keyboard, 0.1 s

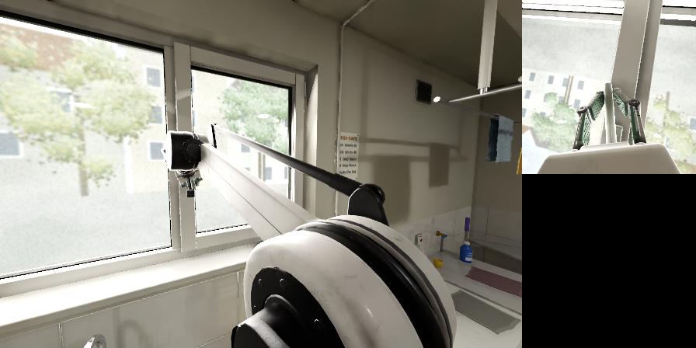R -287 94 729, -20 48 85, -87 32 -38, 18. Base. Head 13 4. Camera 1721, 0 7 100, 100 0 0

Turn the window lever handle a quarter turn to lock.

> a6 r1 s3 k1 j3 x18
